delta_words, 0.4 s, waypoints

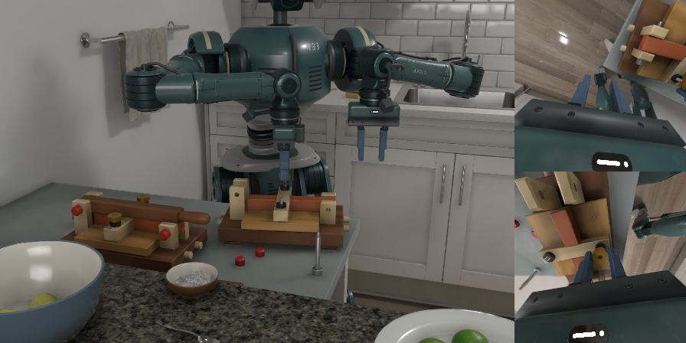R 60 416 1257, 0 100 1, 8 -1 100, 27. L 259 375 1257, 0 100 0, -99 0 10, 35. Base. Camera 543, 0 31 95, 100 1 0

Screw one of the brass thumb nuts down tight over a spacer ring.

R down 11 tipaway 0 close 27 L right 0 B500500500
